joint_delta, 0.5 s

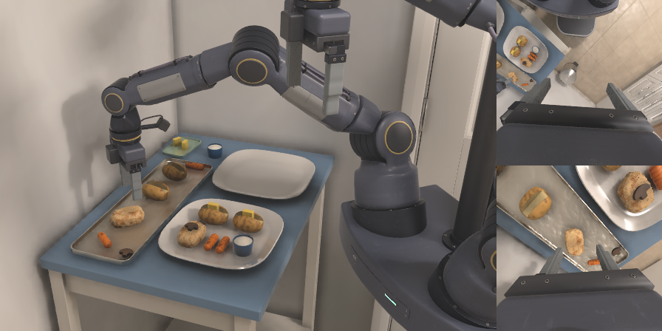R joints -3 55 -50 59 23 69 -44, 574 -425 102, -1 0 -100, -16 99 0, 65. L joints -45 20 -4 59 -15 114 37, 373 61 482, 0 0 -100, 0 100 0, 110. Torso joints 551. Base. Camera 727 761 766, -31 -83 -46, -94 34 1

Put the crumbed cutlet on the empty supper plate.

R533531512447505510498500 B500500500
